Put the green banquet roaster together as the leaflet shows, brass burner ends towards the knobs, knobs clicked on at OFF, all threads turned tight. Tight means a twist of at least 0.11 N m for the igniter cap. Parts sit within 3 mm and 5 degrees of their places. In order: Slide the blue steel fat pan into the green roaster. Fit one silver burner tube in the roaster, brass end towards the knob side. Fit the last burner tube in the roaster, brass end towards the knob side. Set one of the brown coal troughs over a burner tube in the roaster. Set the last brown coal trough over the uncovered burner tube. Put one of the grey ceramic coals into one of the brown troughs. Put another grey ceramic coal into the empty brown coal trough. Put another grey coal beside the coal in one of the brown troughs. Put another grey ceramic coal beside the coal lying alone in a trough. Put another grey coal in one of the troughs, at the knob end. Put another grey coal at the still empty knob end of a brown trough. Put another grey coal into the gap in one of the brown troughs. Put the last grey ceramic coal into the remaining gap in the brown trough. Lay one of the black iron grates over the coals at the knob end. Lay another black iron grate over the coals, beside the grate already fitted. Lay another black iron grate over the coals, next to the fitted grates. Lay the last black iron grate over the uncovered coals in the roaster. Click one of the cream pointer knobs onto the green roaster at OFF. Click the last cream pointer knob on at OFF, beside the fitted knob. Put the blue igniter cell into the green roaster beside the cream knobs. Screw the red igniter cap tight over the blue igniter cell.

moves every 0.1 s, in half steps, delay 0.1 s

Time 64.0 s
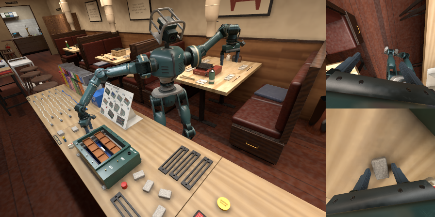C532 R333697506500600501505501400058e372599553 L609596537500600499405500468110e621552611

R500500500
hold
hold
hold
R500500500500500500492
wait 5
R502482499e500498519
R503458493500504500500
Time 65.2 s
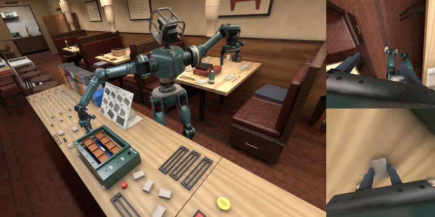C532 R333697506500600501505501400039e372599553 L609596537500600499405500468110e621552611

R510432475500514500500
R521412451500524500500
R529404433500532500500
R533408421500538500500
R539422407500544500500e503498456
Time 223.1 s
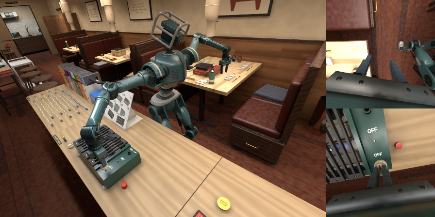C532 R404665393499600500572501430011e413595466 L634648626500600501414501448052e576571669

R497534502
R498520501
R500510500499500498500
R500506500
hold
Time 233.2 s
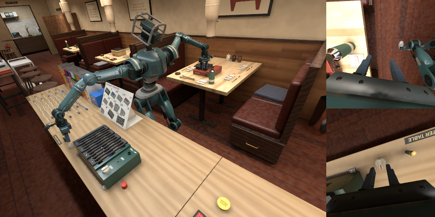C532 R311683469492599493435500576031e363593518 L595648664500600501414501449052e538571707

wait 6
R502500499
hold
R500500500
hold
R500508500
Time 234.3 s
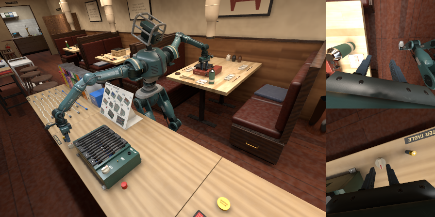C532 R311683469492599494435499576031e363593518 L595648664500600501414501449052e538571707

R502524499500502500500
R501532497e496534505 Le500500500
R500534496498500501500e488548522
R499534498e485558528
R500532500e492554521
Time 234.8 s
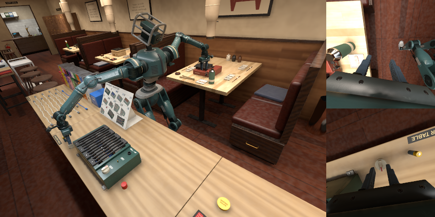C532 R311690468492599493435500576031e362600519 L595648664500600501414501449052e538571707

R500524500e499538510
R500514500e500522504
R502506499e499512503
R502502499
hold
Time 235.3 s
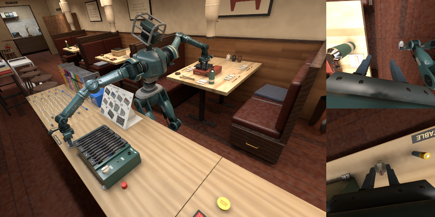C532 R311695469491599493435500576031e361609523 L595648664500600501414501449052e538571707

hold
R500500500500500500476
hold
hold
hold
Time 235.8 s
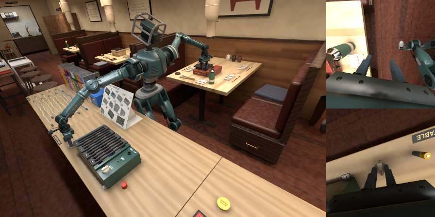C532 R311696468491599493436500576018e361609523 L595648664500600501414501449052e538571707

hold
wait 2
R500500500500500500496
Re498508504
hold
hold
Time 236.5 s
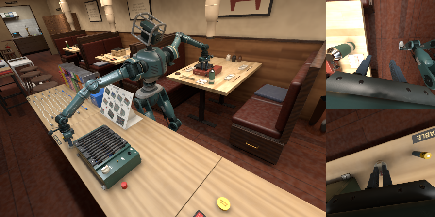C532 R311696468492599493435500576011e361610523 L595648664500600501414501449052e538571707

hold
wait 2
R500482500
R503460498e487468513
R516438492e483450522
R530420484e484436524
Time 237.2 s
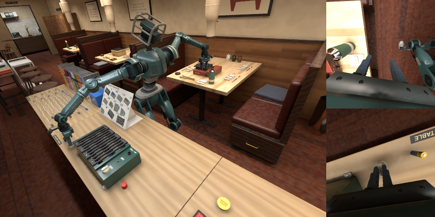C532 R311691468491599493436500576011e360607525 L595648664500600501414501449052e538571707

R543408478e488432522 Le498498501
R555400471500498500500e493436519
R564410467
R568428465
R578454459501498497500
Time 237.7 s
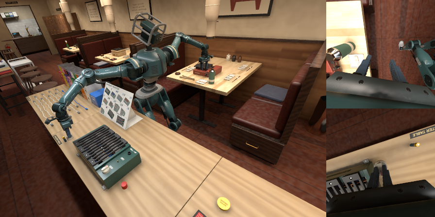C532 R323667461490599493435499576011e357590531 L595648664500600501414501449052e538571707

R593478452
R604494444500496500500e514500463
R609500441e519506458
R613500439500496500500e523512450
R614500441e527518445
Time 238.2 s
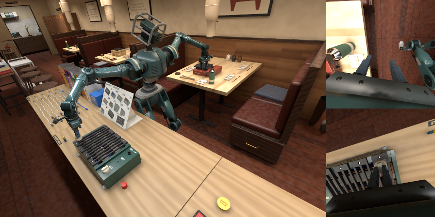C532 R349660448491599493433499574011e361586523 L595648664500600501414501449052e538571707

R614500441499498498500
R611500440499496498500
R611500440
R612500442500498500500
R609500444500498500500
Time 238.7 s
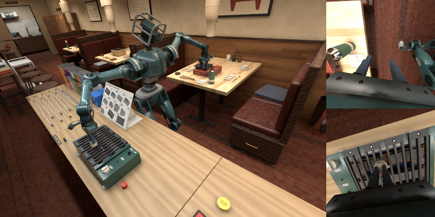C532 R379661431491599493431499572011e370593508 L595648664500600501414501449052e538571707

R604500444500496500500
R583500455
R556500470
R532500483
R515500490
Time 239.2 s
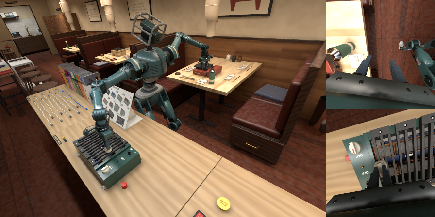C532 R403661419491599493430499571011e386601494 L595648664500600501414501449052e538571707

R507500496
hold
hold
R500500500
B506500500
B518500499
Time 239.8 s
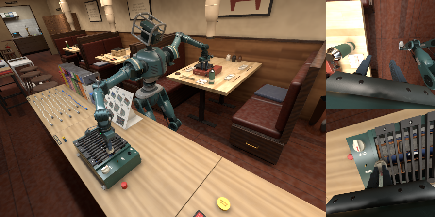C532 R405661417492599493430499571011e388602493 L595648664500600501414501449052e538571707

B532500499
B538500499
B532500499
B517500499
hold
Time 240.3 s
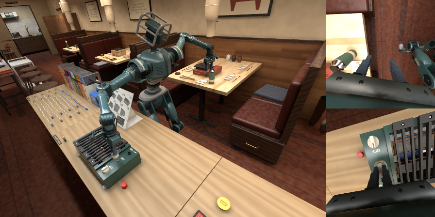C532 R416661407491599493430499571011e398602483 L606649653500600501414501449052e548571696

hold
hold
hold
hold
hold
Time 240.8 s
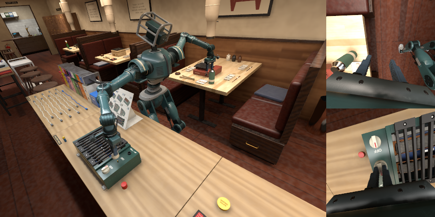C532 R416661407492599493430499571011e398602482 L606648653500600501414501449052e549571696

hold
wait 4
R502516499
R502532499
R502546499500498500500
R503546501
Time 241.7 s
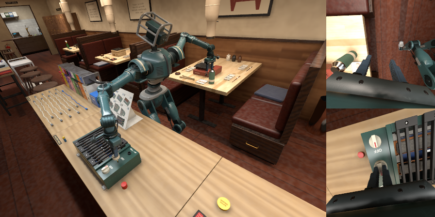C532 R416664407491599493430499571011e399603482 L606648653500600501414501449052e549571696

R500536500
R500522500
R500512500
hold
R500502500
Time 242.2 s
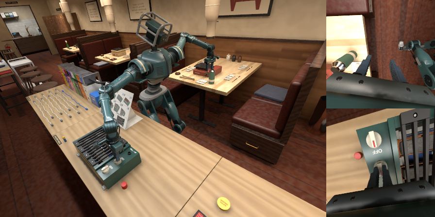C532 R416672407492599493429499571011e400605481 L606648653500600501414501449052e549571696

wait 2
R500508500
R500512500
R500518500
R500522500
R500528500
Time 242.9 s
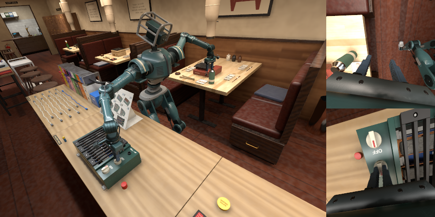C532 R416672407492599492429500571011e400605481 L607649653500600501414501449052e549571696

R500532500
hold
R500532500
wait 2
R500520500
R500510500
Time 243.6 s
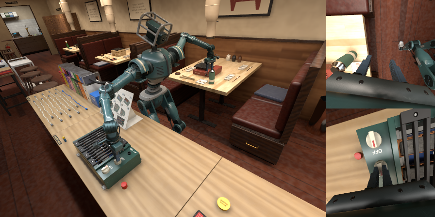C532 R416673407492599491430500571011e400605481 L607649653500600501414501449052e549571696

R500502500
R500498500
R500496500
hold
hold
R500498500500500500517
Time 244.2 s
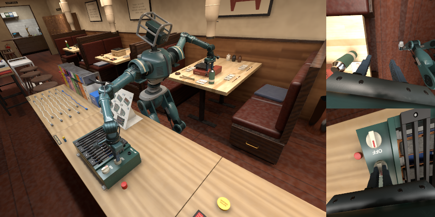C532 R416673407492599492429499571011e400605481 L606648653500600501414501449052e549571696

hold
R500500500
hold
hold
hold
hold
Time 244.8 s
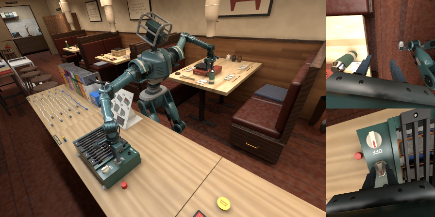C532 R416673406492599492429500571028e400605481 L606648653500600501414501449052e549571696

hold
R500482500
R498464501500500500504
R488454507500502500500
R472458515500504500500
R445476529498508501500
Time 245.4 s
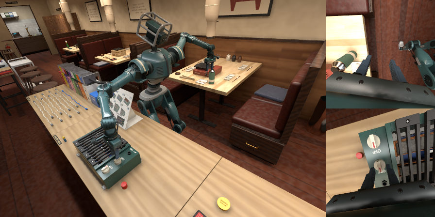C532 R414665408491599492430499571032e398603482 L607648653500600501414501449052e549571696

R419496544499512503500
R400506555499514503500
R392506558498516501500
R389502560498516501500e446460562
R390502562499516503500
